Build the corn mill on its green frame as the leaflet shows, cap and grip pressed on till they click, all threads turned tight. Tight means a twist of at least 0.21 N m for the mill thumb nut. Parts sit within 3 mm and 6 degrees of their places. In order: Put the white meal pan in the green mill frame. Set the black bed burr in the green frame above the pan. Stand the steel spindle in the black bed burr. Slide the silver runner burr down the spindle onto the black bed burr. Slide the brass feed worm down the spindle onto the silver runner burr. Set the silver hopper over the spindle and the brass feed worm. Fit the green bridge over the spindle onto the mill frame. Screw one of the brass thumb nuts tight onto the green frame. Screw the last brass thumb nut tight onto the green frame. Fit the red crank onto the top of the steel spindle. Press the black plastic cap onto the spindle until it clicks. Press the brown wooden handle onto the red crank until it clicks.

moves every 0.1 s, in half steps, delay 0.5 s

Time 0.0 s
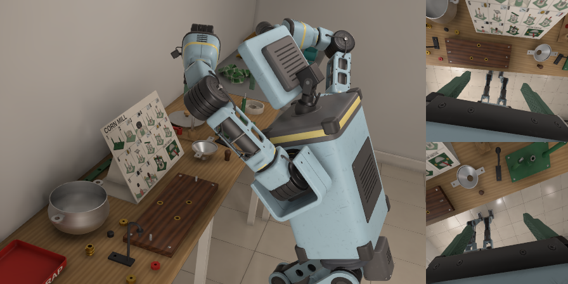C527 R566668705500600501547499588110e643621713 L504655621500600500546500589110e512622548

hold
R500502500 L500502500
Re500494502 Le498494498
R500502500e500484502 L500502500e497488496
R498502500e500476502 L498502500e497482494
Re498474502 L498506500e497478494
Re500468502 Le499474494
Re500464502 Le499472494
Re498464502 Le501470494
Re498464500 L500500500e503472495
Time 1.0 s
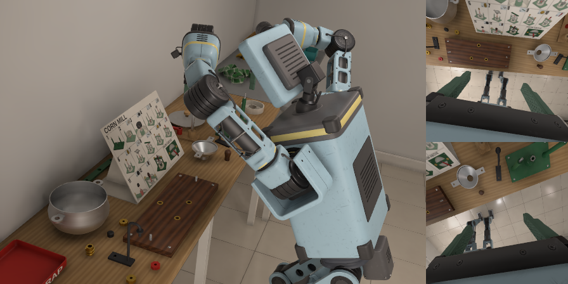C527 R566668705500600501547499588110e643620713 L504655621500600500546500589110e511621548

R500500500e500468498 Le503476495
Re500474498 L500500500e504480497
R500498500 L500498498e504486497
Le504490497
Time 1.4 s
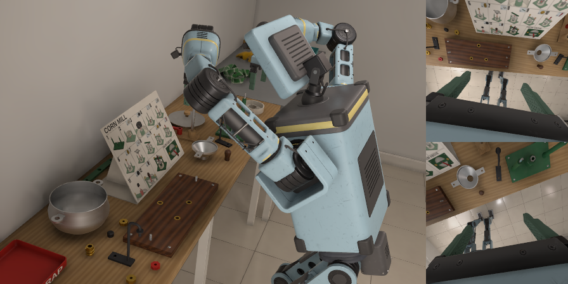C527 R566668705500600501547499588110e643613713 L504655621500600500546500589110e511616546

L500500500
hold
hold
hold
